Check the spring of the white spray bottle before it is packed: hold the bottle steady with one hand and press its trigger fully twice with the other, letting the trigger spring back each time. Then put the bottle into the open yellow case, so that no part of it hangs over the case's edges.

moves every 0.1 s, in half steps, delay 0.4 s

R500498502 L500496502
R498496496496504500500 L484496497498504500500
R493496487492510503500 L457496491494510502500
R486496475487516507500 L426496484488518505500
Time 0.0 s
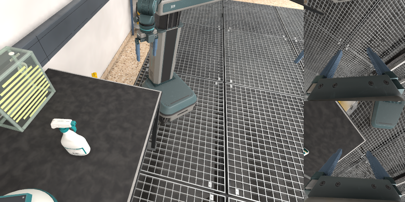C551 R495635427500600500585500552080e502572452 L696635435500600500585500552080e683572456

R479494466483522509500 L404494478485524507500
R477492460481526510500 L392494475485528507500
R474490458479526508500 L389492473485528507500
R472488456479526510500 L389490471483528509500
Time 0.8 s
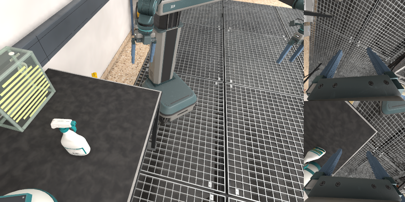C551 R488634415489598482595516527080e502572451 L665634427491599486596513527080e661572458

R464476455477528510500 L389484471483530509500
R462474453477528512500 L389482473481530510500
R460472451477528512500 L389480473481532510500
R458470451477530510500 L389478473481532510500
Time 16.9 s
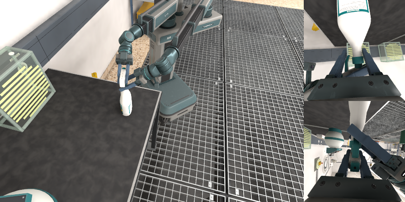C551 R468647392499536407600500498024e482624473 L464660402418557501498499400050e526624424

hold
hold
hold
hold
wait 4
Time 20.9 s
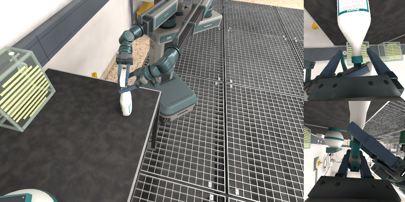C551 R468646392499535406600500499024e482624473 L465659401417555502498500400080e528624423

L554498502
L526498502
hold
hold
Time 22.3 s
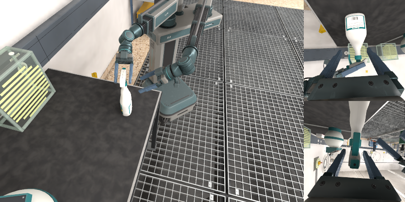C551 R468645392499535406600500499056e482622473 L488657402417555502498500400080e548622425

R500442502e498454500 L500444502e498454500
R500444502e498454500 L500444504e498454500
R500446504e498454500 L500446504e498454500
R500446504e498454500 L500446502e498454500
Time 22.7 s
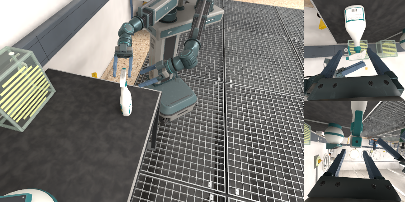C551 R468633392499534406600500499056e482610473 L489645402416554502498500400080e549610425

R500444504e498454500 L500446502e498454498
R502450502e498454498 L500450502e498454500
R502462502e500458496 L502462504e494458500
R502478502e498476496 L502478504e496476500
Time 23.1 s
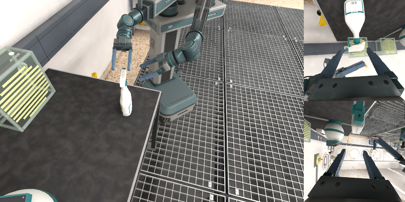C551 R468623392499534406600500499056e482600473 L488635402416554502498500400080e549600425

L500492502
L500498502
R500496502
hold
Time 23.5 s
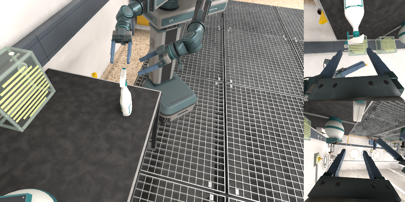C551 R468615392499535406600500499056e482592473 L489627402417555502498500400080e548592425

hold
R500510500508500499500
R500530496518500501500
R500550494528500500500
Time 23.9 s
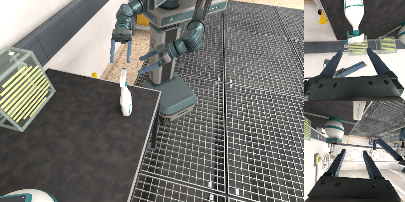C551 R468615392499535406600500499056e482592473 L488627402417555502498500400080e548592425

R502560494534500499500
R502564498536500499500
R500562502538500501500
R498560506538500501500
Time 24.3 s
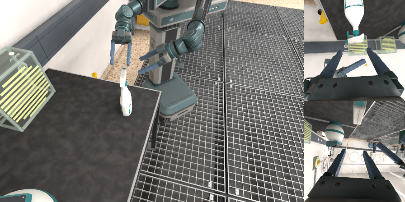C551 R468619391499543410600500499056e482592471 L488627402417555502498500400080e548592425

R501556510538502501500
R501552514538502499500
R499546518538500499500
R499538518534500499500
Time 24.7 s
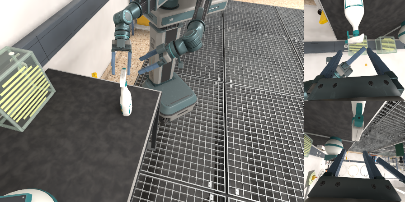C551 R468634391499567426600500499056e481592460 L488627402417555502498500400080e548592425

R499528518528500500460
R501518514520500500460
R501510512514500501460
R501504508508500501500
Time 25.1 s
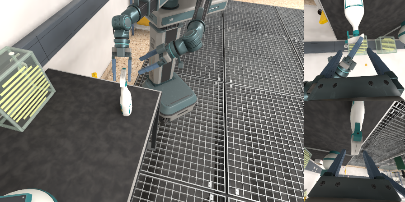C551 R468644393499582443600500499056e480592453 L488627402417555502498500400080e548592425

R500498504504500500460
R500496504502500500465
R500496504500500500500
hold
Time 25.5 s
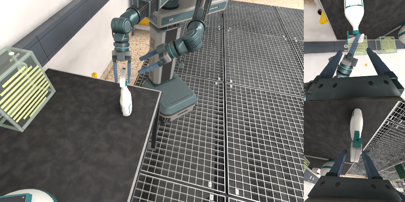C551 R468648395499589455600500498042e480592447 L488627402417555502498500400080e548592425

hold
hold
hold
hold
hold
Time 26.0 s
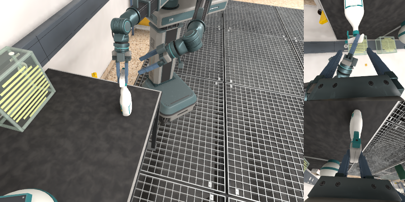C551 R468649395500589455600500498024e479592447 L488627402417555502498500400080e548592425

R500492502 L500494502
R500482502e500486498 L500484502e498486498
R500468502e500472498 L500468504e498472500
R502458504e498466500 L502460506e498466500
R502460506e498470504 L502466506e498470500
R500476506
hold
L500498502
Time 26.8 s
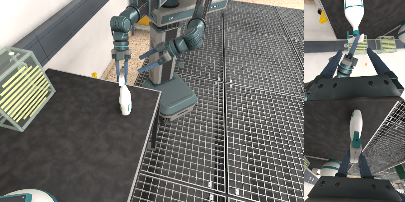C551 R467645395499590456600500498024e480590446 L488624402417555502498500400080e548590425

hold
hold
R484490519500506500500 L511498515498500500500
R461490535498514502500 L522500526498500498500
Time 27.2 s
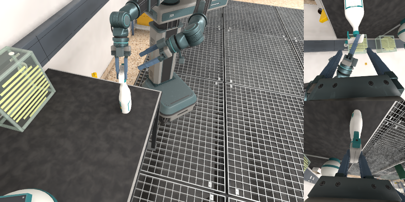C551 R467642395499589455600500498024e479586447 L488621402417555502498500400080e548586425

R434490556498522504500 L537502541500500496500
R421490569496526504500 L546506550500500496500
R414490575496528502500 L549506554500500496500
R414488579496530502500 L549508556500500494500
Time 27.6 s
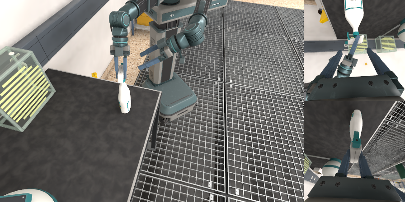C551 R465642397498589455600500496024e479586448 L490621403417556501498500400080e549586426

R416488581496530504500 L551508554500502494500
R419488583496530504500 L551506554500502494500
R421490585496530502500 L548506552500500496500
R421490587496528502500 L548506552500500496500
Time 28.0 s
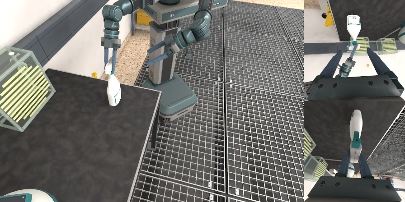C551 R449641411488588454597502477024e472586460 L499623413419559501498500400080e555586435

R423490587496528504500 L548508550500500494500
R423488587496528504500 L548508550502500494500
R423488587496528504500 L548506552502500494500
R423488589496528502500 L548506550500502496500
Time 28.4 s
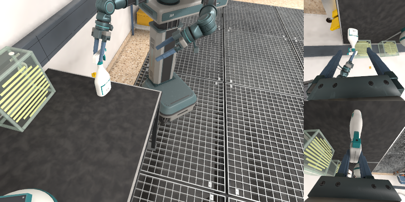C551 R431640427476586455590503457024e465585473 L509625423422562501498500400080e563585446

R425488588496528502500 L548506550500502496500
R425488588496528504500 L546508550500500494500
R425488588496528504500 L548508550500500494500
R425488588496528504500 L548506548500500496500
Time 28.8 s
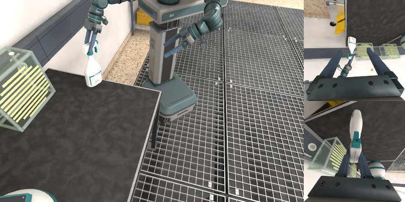C551 R415639445465584459580504440024e457586486 L519627433424565501498500400080e571586456

R423488589496528504500 L548506548500500496500
R423488587496528504500 L546508548500500494500
R423488587496528502500 L548508548500502494500
R423488585496526502500 L548506548500502496500
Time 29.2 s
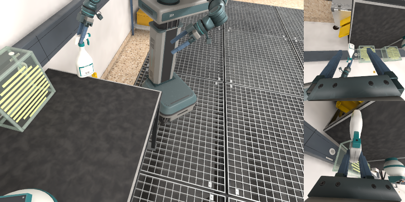C551 R399638463456583465566503425024e450586498 L528629443427568502498500400080e578586466

R420488583496526504500 L548506548502500496500
R422488581496526504500 L546506546502500496500
R430488572496524504500 L542506543500500496500
R441488561498520504500 L535506535500500496500
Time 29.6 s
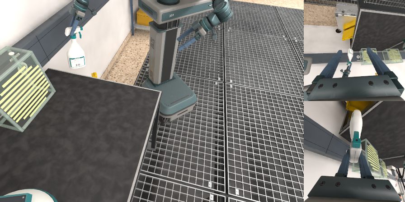C551 R382637481448581472550502413024e440586508 L538630453430571502497500400080e585586475

R455490544498516502500 L528504528
R469490533498512502500 L522502518500500498500
R485492515 L513500511
hold
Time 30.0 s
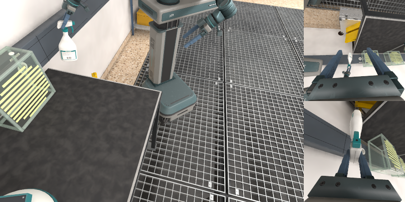C551 R366636497442579480534501406024e428586516 L547632462432573502497500400080e591586484

hold
hold
R504492502
hold
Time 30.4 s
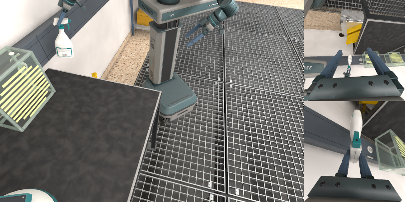C551 R360635503440579484527501404024e422586520 L550632465433575502498500400080e594586489

R504492502 L504498502
R506492500
hold
hold
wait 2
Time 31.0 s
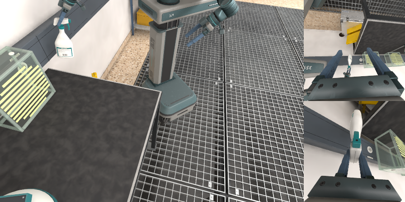C551 R360635503441579484527500404024e423586520 L550632465433575502497500400080e594586489

R502496502 L504502502
R502502502e502512502 L504508502e500512498
R504510502e502518502 L502516502e500518498
R504516502e504526502 L502522502e500526498
R504522502e502532500 L502528502e500532498
R502530502e502538500 L502534502e500538498
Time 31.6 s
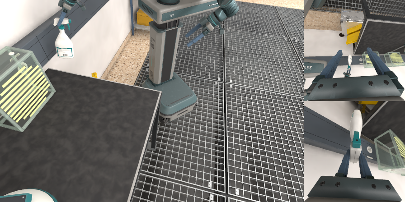C551 R361635502441579484527500404024e423586519 L550633465433575502498500400080e594586489

R502536502e500542500 L502542502e498542498
R502542502e498544500 L502548502e496544498
R504546502e498546498 L502552502e494546498
R504550502e496546498 L502556502e494546497
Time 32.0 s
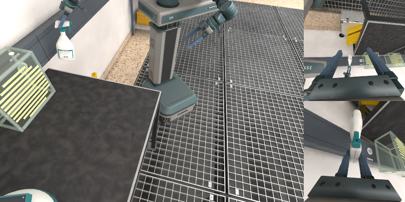C551 R361641502440579483527500404024e423592519 L550638465433575502498500400080e594592489

R502548502498500504500e498546498 L502552502e496546496
R502546502e498546500 L502552500e498546496
R502546502e500546500 L502552500e498546496
R504546502e500546500 L502550502e498546498
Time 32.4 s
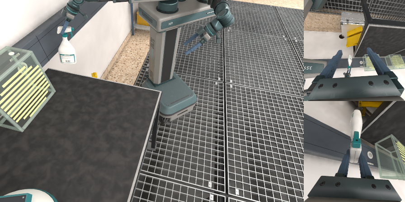C551 R361650502441579484527500404024e423600519 L550647465434575502497500400080e594600489

R502544502e500546500 L502548502e500546498
R504546502e500546498 L504552502e498546498
R504548502e498546498 L504552502e498546498
R502548502e498546498 L502552502e498546498
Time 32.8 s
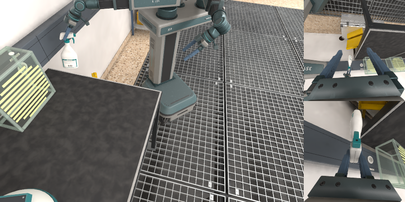C551 R361660502442580484527500404024e422610519 L550657465435576502497500400080e593610489

R502546502e498546498 L502550500e498546496
R502544502e502546500 L502548500e500546496
R504544500e502546500 L502548502e500546498
R502546500e500546498 L502550502e498546498
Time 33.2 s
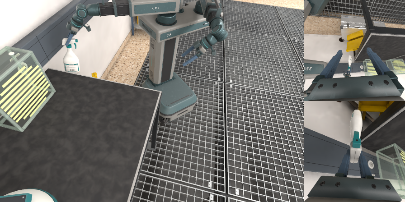C551 R361670502442580484527500404024e422620519 L550667465435576502497500400080e593620489

R502548502e498546498 L502552502e498546498
R502548502e498546500 L502552500e498546498
R504548502e500546500 L502552502e498546498
R504544502e502546500 L502548502e500546498
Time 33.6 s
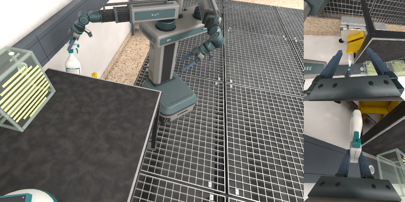C551 R361680502441579484527500404024e422630519 L550677465434575502497500400080e593630489

R502544502e502546500 L502548502e500546498
R502544502e500546500 L502550500e498546498
R502546502e500546500 L502550500e498546498
R502548502e498546498 L502552502e498546498
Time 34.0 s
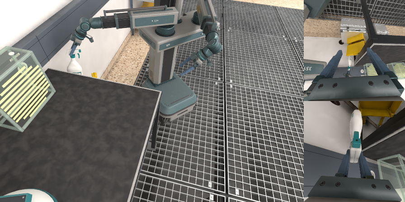C551 R361690502442580484527500404024e422640519 L550687465435576502497500400080e593640489

R502546502e498546498 L502552502e498546498
R502544502e502546500 L502550502e498546498
R504546502e500546500 L502550500e498546498
R504546502e500546498 L502550502e498546498
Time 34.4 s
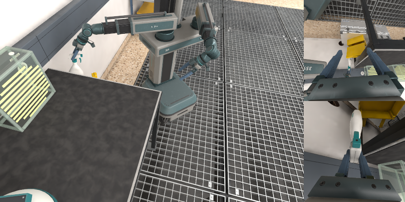C551 R361700502441579484527500404024e422650519 L550697465434576502497500400080e593650489

R502546500e500546498 L502550502e498546498
R502546500e500546498 L502550502e498546498
R502546500e500546500 L502550500e498546496
R502546502e500546500 L502550500e498546496
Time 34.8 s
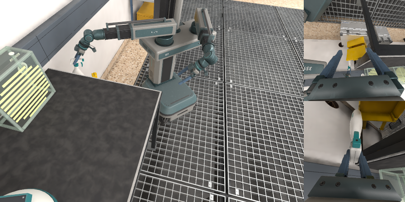C551 R361710502441579484527500404024e422660519 L550707465435576502498500400080e593660489

R502546502e500546500 L502550500e498546498
R502544502e502546500 L502548502e500546498
R502538502e506546502 L502542502e502546498
R502530502e508544501 L502536502e504544498
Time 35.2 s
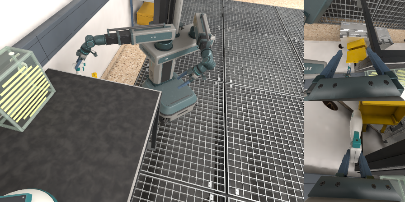C551 R361720502442579484527500404024e422670519 L550717465434576502497500400080e593670489

R504522502e506534502 L500528500e502534498
R504514502e502522500 L500518500e500522498
R502506500e498514498 L502510502e500514498
Re496506498 L502504502e500506498
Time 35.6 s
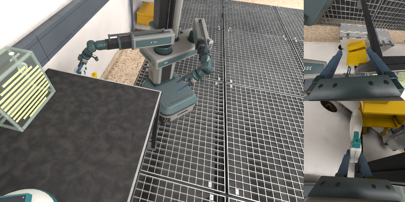C551 R361730502441579483527500404024e422680519 L551727465434575502498500400080e594680489

R502494502 Le500502498
hold
hold
hold
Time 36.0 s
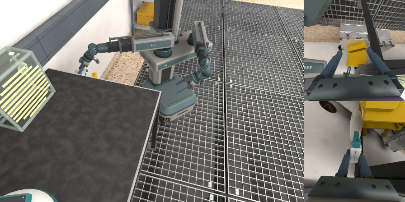C551 R361735502440578483527500404024e423685519 L550732465433574502498500400080e594685489

R507488489498496506500
R512482477497490508500
R517480460497480510500
R520484454497474508500
R518494454500472502500
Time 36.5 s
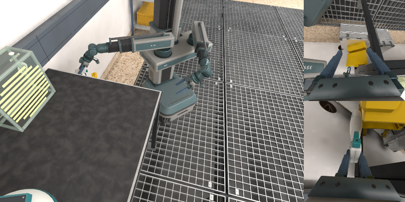C551 R361735502440579483527500404024e423685520 L550732465433574502497500400080e594685489

R515504463504472496500
R508510469507472491500
R506510475507472489500
R504510480507472489500
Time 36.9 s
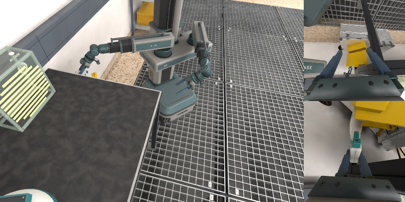C551 R363733495439575474539500408024e426685518 L550732465433574502497500400080e594685489

R503510482507472491500
R501508484507472493500
R501506486507472493500
R503504486507472493500
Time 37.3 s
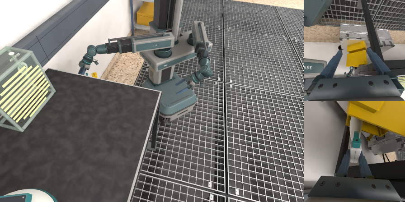C551 R365736488451580466557500418024e421685516 L550732465433574502497500400080e594685489

R501502486508472495500
R501500486506472498500
R499500486506470498500
R499498488504470498500
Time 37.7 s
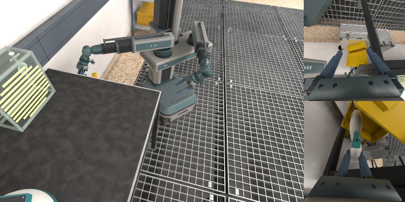C551 R365739484464585462573500431024e413685515 L550732465433574502497500400080e594685489

R499496490504470498500
R499496490502474500500
R499496492502478500500
R500494496502482500500
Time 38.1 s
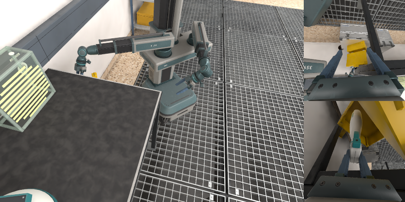C551 R365741481477589460587501451024e404685513 L550732465433574502498500400080e594685489

R500494498502488500500
R500494500502494500500
hold
hold
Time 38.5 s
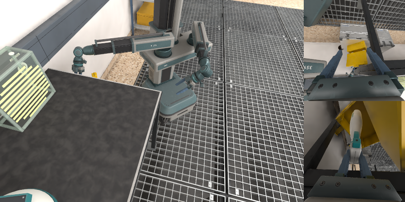C551 R364741478484589458594500466024e399685512 L550732465433574502497500400080e594685489

R502492504500500500500
R502500502e498508502 L502506502e500508498
R500514502e498522500 L502518502e500522498
R500530502e496534498 L502534500e498534498
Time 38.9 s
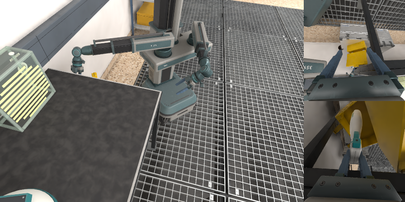C551 R364742478487589457596500471024e397685511 L550732465433574502497500400080e594685489

R502544502e496542496 L502548500e496542496
R502550502e498546494 L502556500e494546497
R502550502e496546494 L500554502e494546498
R500548502e496546498 L500552502e496546498
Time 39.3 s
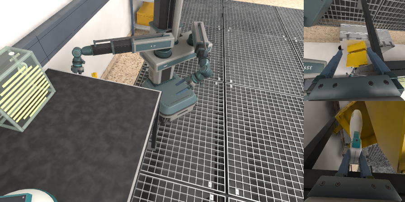C551 R364743478487589457596500471024e397687512 L551734465433575502498500400080e594687489

R502548502e498546498 L502550502e498546498
R502546502e498546498 L502550500e500546496
R502546502e498546498 L502550500e500546496
R500546502e498546498 L502550500e498546498
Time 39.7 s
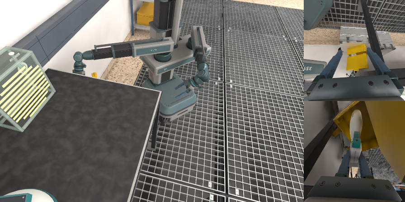C551 R364753478487590458596500471024e397696511 L550744465435576502497500400080e593696489

R500544502e498546500 L502546502e500546498
R502536502e500546506 L500538502e504546498
R502520502e500530502 L500522502e504530498
Re498512498 L502506500e502512498
